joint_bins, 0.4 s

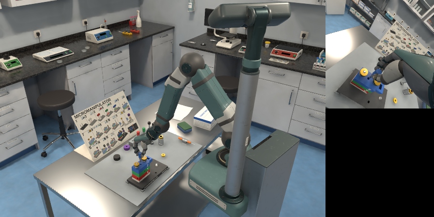R joints -16 32 131 -20 8, 507 148 179, -1 9 -100, 99 16 0, 10, tips 16 35 124, 23 60 125, 7 60 125. Torso joints 840. Base. Camera -471 874 1125, 65 -58 -49, -67 -74 0

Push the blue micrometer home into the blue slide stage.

128 130 127 126 128 0 128 128 128 128 128 128 128 128 128 128 128 128 128
